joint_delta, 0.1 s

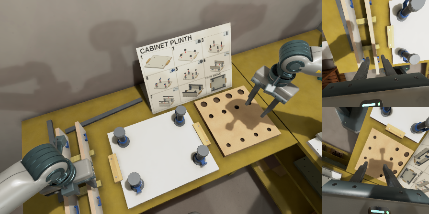R joints 126 65 -113 119 -72 92 124, 485 -369 180, 0 0 -100, 96 29 0, 60. L joints 130 58 -123 128 107 -80 63, 457 304 137, 0 0 -100, 0 -100 0, 44. Torso joints 605. Base. Camera 245 114 817, 50 -19 -84, -37 -93 -1

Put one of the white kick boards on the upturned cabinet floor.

R500500500499500500500500 L462461500410495513447500 B500500500
